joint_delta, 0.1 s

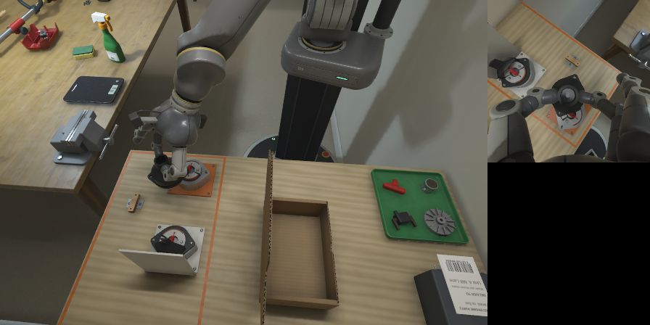R joints -13 30 -40 116 27 16 79, 613 -256 1004, 37 -33 -86, -63 -78 3, 29, tips 0 -28 158, 30 94 176, 0 24 160, -30 103 173. Torso joints 797. Camera 872 70 1522, -53 -22 -82, -38 93 -1

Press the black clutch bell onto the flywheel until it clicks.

R377507399563482466648485t500514493i500500500m500477488r500495502 T501
